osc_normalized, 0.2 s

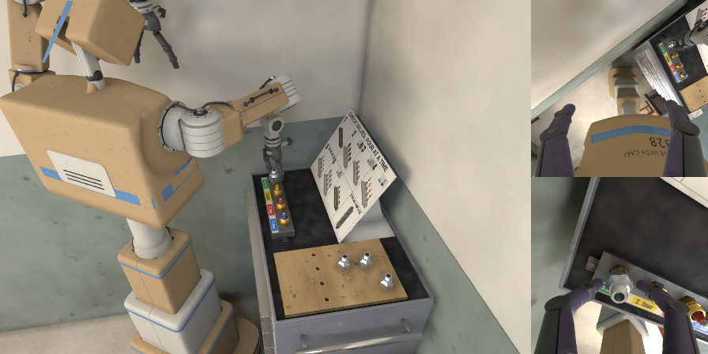R 442 -256 64, 0 0 -100, -57 -82 0, 48, tips 0 -32 146, 0 32 146. L 296 60 535, 0 0 -100, 0 -100 0, 126, tips 0 75 146, 0 -74 147. Base. Camera -552 -729 941, 69 36 -63, 42 -91 -6

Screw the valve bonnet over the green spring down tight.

[0.003, -0.001, 0.002, -0.001, -0.005, 0.622, 0.60, 0.000, 0.054, 0.000, 0.000, -0.054, 0.000, 0.000, 0.000, 0.000, 0.000, 0.000, 0.000, -1.00, 0.000, 0.000, 0.000, 0.000, 0.000, 0.000, 0.000, 0.000, 0.000]
